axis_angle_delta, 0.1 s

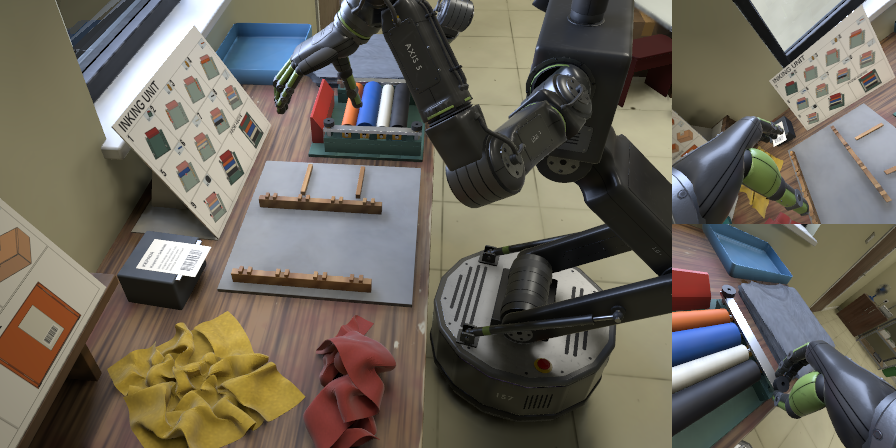R 368 -103 90, 1 2 -100, 69 -73 -1, 17, tips 14 30 124, 24 62 125, 6 62 125, -10 43 56, -22 42 51. L 401 447 329, 1 0 -100, -97 -25 -1, 96, tips 15 12 123, 21 -106 124, 4 -106 125, -13 -107 122, -28 -104 102. Base. Camera 53 1219 829, 29 -68 -67, -93 -36 -5

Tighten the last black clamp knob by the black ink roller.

right position: 0.0 0.0 0.1; rotation: -0.03 0.02 -1.00 14.7; gripper: 0.2; thumb: 0.2 1.5 -0.5; index: -0.1 -0.6 -0.2; middle: 0.0 -0.9 -0.4; ring: 0.0 0.0 0.0; little: 0.1 -0.1 0.0
left position: 0.0 0.1 0.0
base: 0.0 0.0 0.0
